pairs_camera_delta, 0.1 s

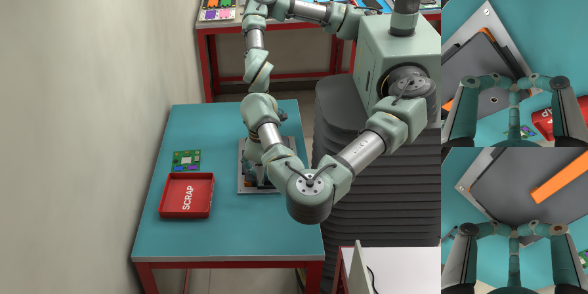R 129 -31 1300, 9 78 62, -95 26 -19, 13, tips 0 -14 131, 12 7 132, -13 7 131. L 117 89 1151, 8 78 62, -11 63 -77, 12, tips 0 14 131, 12 -6 132, -12 -7 132. Base. Camera 825, -9 -78 -62

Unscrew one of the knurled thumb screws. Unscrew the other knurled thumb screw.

R: position x=+0 y=+0 z=+1 rotation rx=-1.8 ry=-12.7 rz=-10.4 grip=-13 thumb thumb_x=+0 thumb_y=+4 thumb_z=-3 index index_x=-8 index_y=-5 index_z=-6 middle middle_x=+7 middle_y=-3 middle_z=-5 | L: position x=-1 y=-1 z=+0 rotation rx=-1.4 ry=-12.9 rz=-10.2 grip=-12 thumb thumb_x=+0 thumb_y=-6 thumb_z=-4 index index_x=-9 index_y=+4 index_z=-6 middle middle_x=+10 middle_y=+6 middle_z=-6 | base forward=+0 left=+0 turn_left=+0.0
